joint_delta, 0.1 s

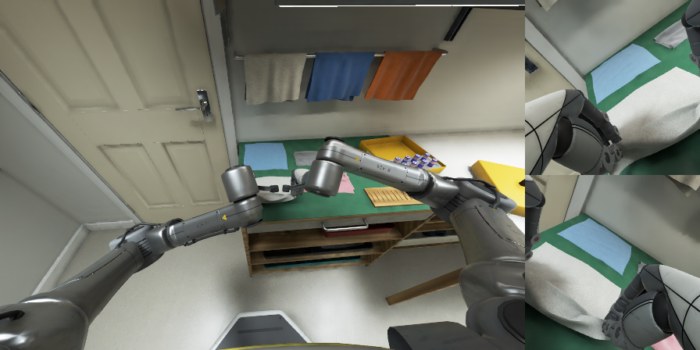R joints 47 54 -47 126 -143 88 -107, 532 -149 52, 3 6 -100, 100 -4 3, 0, tips 19 51 131, 19 63 136, 6 55 131, -11 56 131. L joints 40 21 -58 125 10 -110 76, 535 11 51, 3 -3 -100, -100 -3 -3, 0, tips 19 -51 131, 24 -63 136, 6 -62 134, -11 -57 131. Torso joints 663. Base. Head -4 45. Camera 136 -6 564, 70 -4 -71, -6 -100 0

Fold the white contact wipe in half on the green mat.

R519505518512530525500500t502521489i503478491m500499500r500500500 L517492520520518462494500t502478489i497520492m500507497r500500500 B500500500
